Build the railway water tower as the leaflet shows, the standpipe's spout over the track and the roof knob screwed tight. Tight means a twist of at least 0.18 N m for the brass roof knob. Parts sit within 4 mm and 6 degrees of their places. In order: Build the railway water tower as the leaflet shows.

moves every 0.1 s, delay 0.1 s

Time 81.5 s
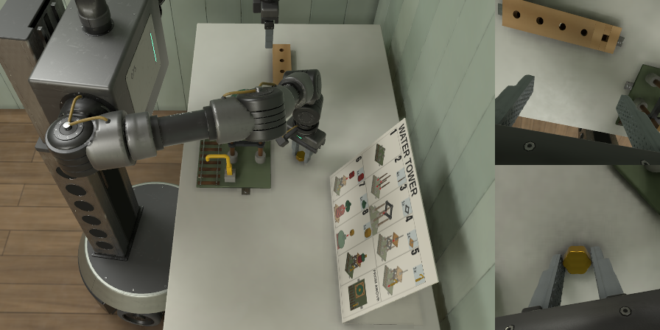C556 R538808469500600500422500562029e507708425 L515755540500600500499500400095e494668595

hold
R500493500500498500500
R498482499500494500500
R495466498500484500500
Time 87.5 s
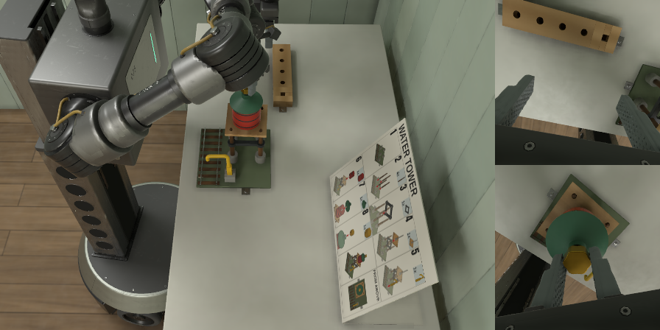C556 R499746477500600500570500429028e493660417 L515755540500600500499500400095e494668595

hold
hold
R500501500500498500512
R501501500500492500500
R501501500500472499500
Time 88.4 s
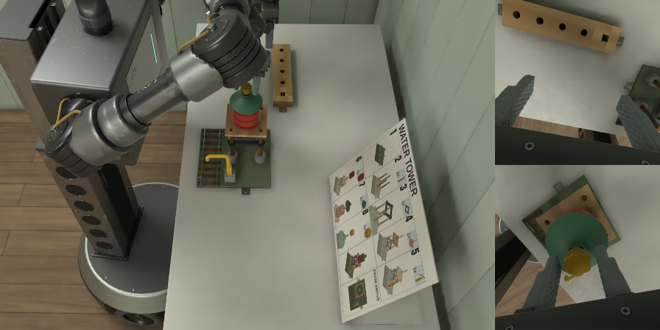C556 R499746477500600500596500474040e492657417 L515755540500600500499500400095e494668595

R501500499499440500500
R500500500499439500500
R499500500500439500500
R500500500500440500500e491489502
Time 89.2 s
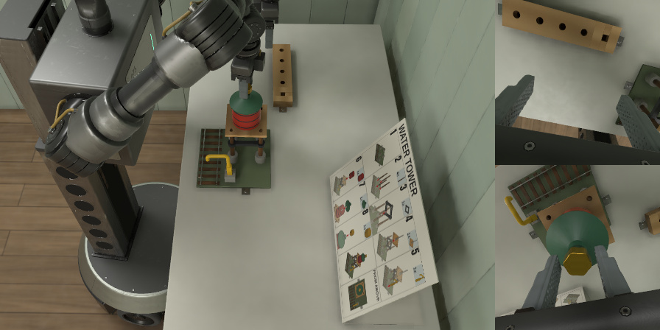C556 R499746477500600500513500599040e485649420 L515755540500600500499500400095e494668595

R500500500500439500500
R500499500500440500500
R499500500500440500500
R500500499500439500500e488490506
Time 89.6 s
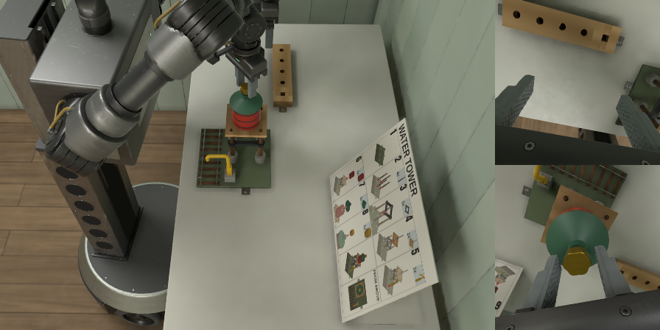C556 R499746477500600500434500575040e482645422 L515755540500600500499500400095e494668595

R500500500500440500500
R500499500500440500500
R500499500500440500500
R500500500500440500500e488492507
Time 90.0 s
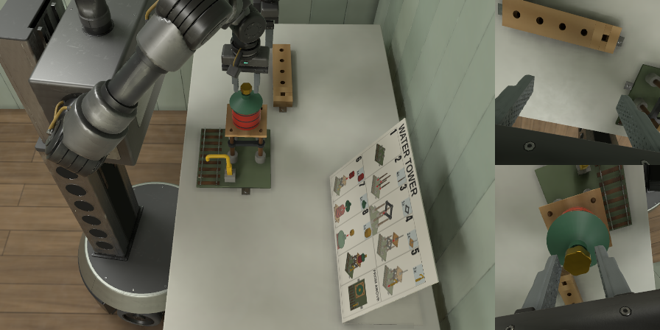C556 R499746477500600500400500499040e477642425 L515755540500600500499500400095e494668595

R500500499500441500500
R500500500500440500500e497498501
R500499500500440500500
R500500500500440500500e501500500
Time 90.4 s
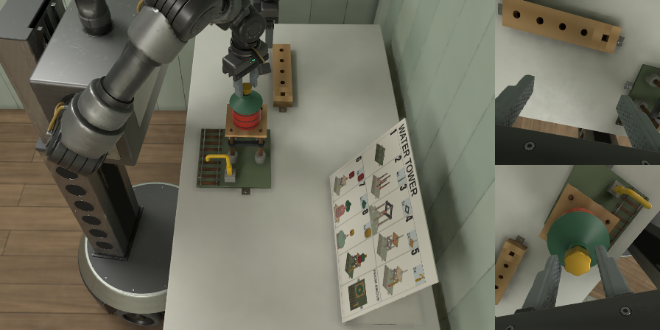C556 R499746477501600500435501424040e474640427 L515755540500600500499500400095e494668595

R500500499499444500460
R499500500500462500500e500500501
R500500500500486500500
R500500500500519500500
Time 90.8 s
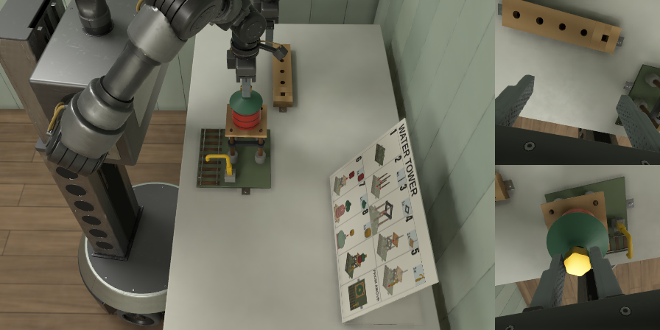C556 R499746477501600500504500400029e473639428 L515755540500600500499500400095e494668595

R500500500500546500500
R500500500501559500500
R500500500501563500500
R500500500501562500500e510507493
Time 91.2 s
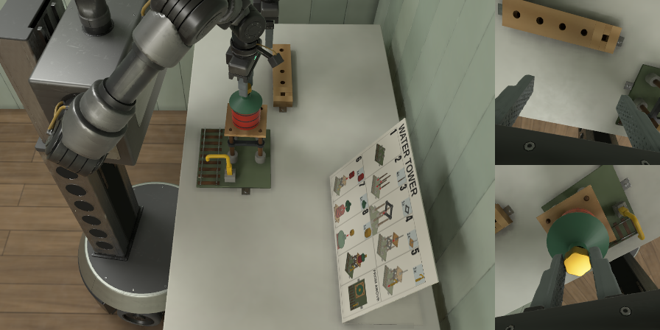C556 R499746477501600500456500410029e476641426 L515755540500600500499500400095e494668595

R500500500501562500500
R500500500501562500500
R500500500501562500500
R500500500500562499500
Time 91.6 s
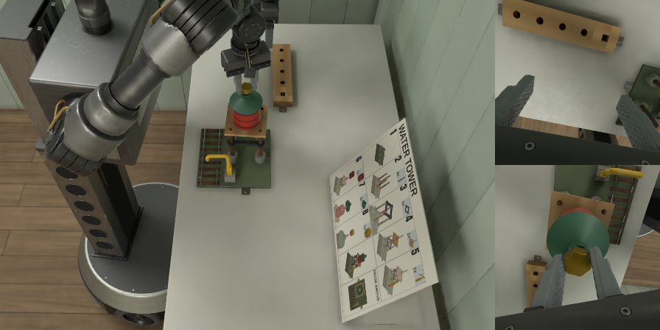C556 R499746477500600500403500477029e481645423 L515755540500600500499500400095e494668595

R500500500500562499500e508508496
R499500500500563500500
R500500500501562500500
R500500500500561499500e508509496
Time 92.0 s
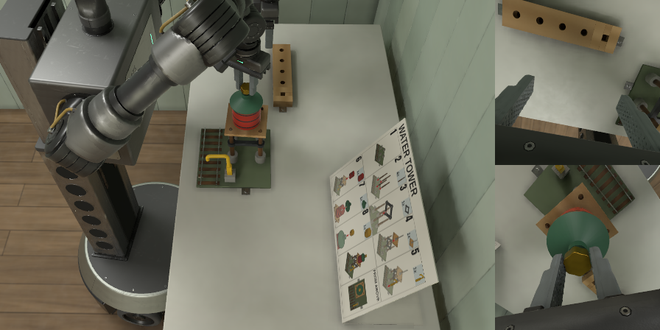C556 R499746477500600500421500561029e485649420 L515755540500600500499500400095e494668595

R500500500500562499500
R500500500500562500500
R500500500500562500500e508509497
R500500500501562500500
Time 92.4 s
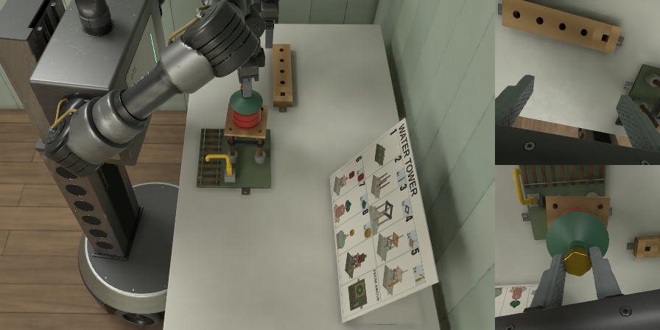C556 R499746477500600500497500600029e489653419 L515755540500600500499500400095e494668595

R500500500500563500500
R500500500500562500500e506509499
R500500500500562500500
R499500500500562500500
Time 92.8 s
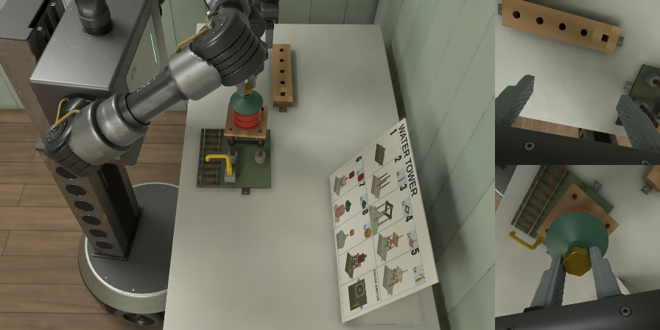C556 R499746477500600500575500566029e492657418 L515755540500600500499500400095e494668595

R499500500501562500500e503504499
R500500500501561500500e499498500
R500500500500562500500
R500500500500563500500
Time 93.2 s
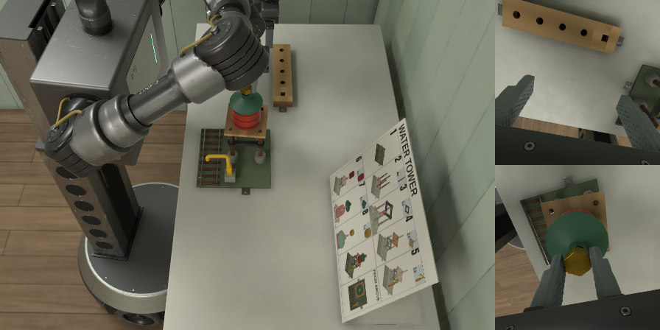C556 R499746477500600500599500484029e493659417 L515755540500600500499500400095e494668595

R500500500501558500500e500500500
R500500500501538500500
R499500500500515499500
R499500500
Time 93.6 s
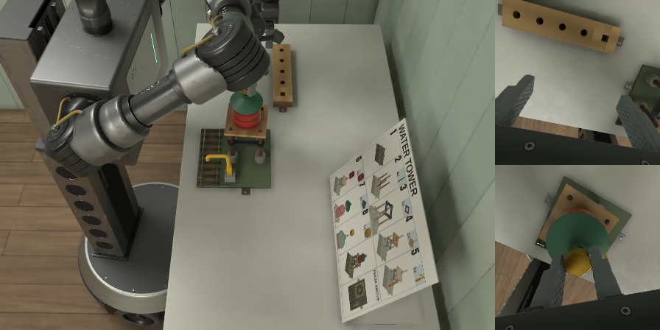C556 R499746477500600500561500421029e494660417 L515755540500600500499500400095e494668595

hold
hold
R500500500500498500511
R500500500500492500500e497496500
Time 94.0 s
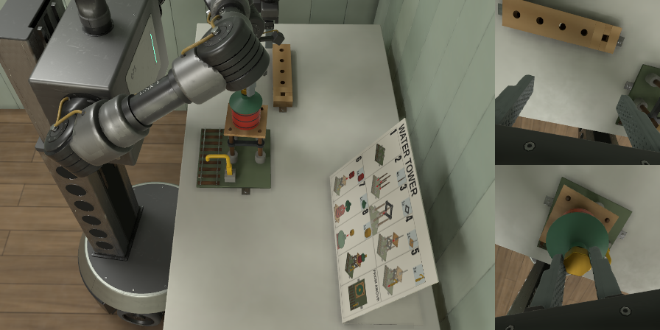C556 R499746477500600500559500419029e494660417 L515755540500600500499500400095e494668595

R500500500500472500500
R500500499500452499500
R500500499500441499500e493489502
R500499500500439500500
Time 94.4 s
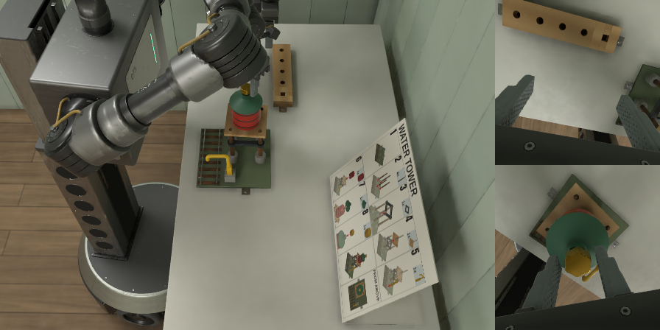C556 R499746477500600500584500445040e492658417 L515755540500600500499500400095e494668595

R500499500499438500500
R500500500500439500500e491490503
R500500500500439500500
R500500500500439500500
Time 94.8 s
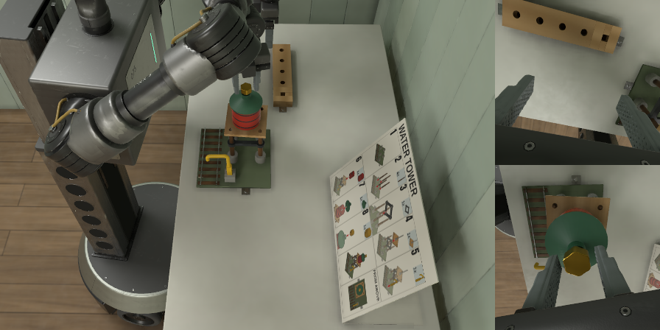C556 R499746477500600500596500529040e489653419 L515755540500600500499500400095e494668595

R500499500500439500500
R500499499500439500500e489488505
R500500500500439499500
R499500500500440499500
